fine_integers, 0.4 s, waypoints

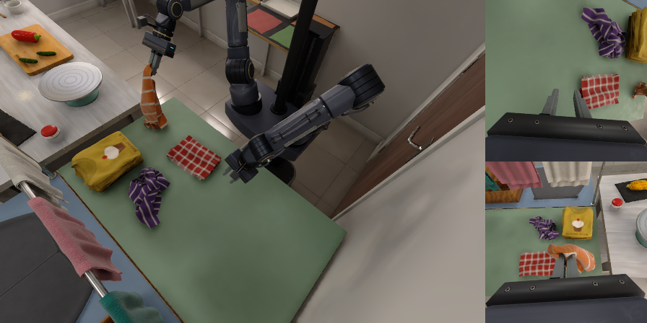R 414 -338 1160, 65 9 -76, 10 -99 -3, 3. L 468 109 970, 27 -33 -91, -5 -94 33, 29. Base. Camera 773 366 1747, -43 -29 -86, -65 75 7
41352,-33823,115981,-28879,-1307,-10667,275,46816,10935,97006,27777,-26,3885,2870,0,0,0

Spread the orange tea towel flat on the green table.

44356,-32886,125375,-26995,-3133,-13568,565,46218,11858,97917,27480,-699,4962,2870,-3,72,2
